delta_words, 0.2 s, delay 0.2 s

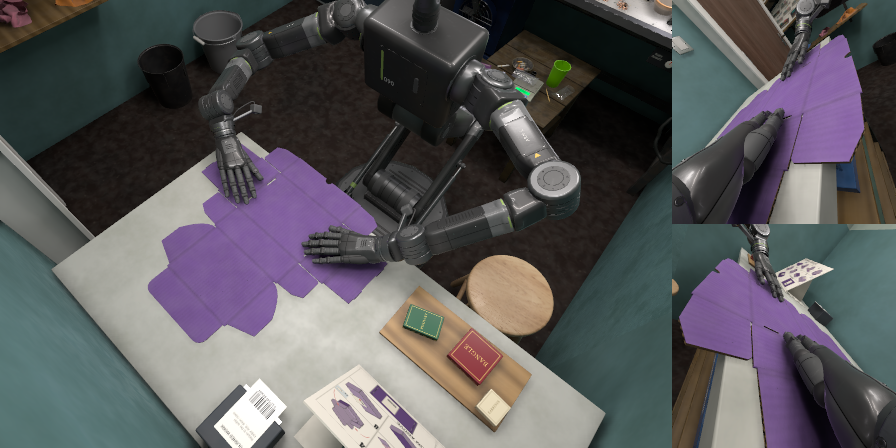R -234 986 707, 9 95 -28, 33 -30 -89, 30, tips 56 104 74, 27 144 96, 3 155 100, -18 145 98, -40 119 89. L 42 987 481, -30 95 5, 93 30 -20, 30, tips 55 -104 74, 26 -143 96, 2 -155 100, -18 -144 98, -40 -122 87. Base. Camera 1804, 2 86 51, 100 -2 0

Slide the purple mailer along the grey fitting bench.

R right 17 down 10 away 30 tipaway 2 ccw 4 close 16t500500500i501495506m503491509r501495506l500503496 L right 24 down 10 away 26 cw 6 tipright 3 close 16t500500500i501507508m505510510r503503504l500498497 B500500500
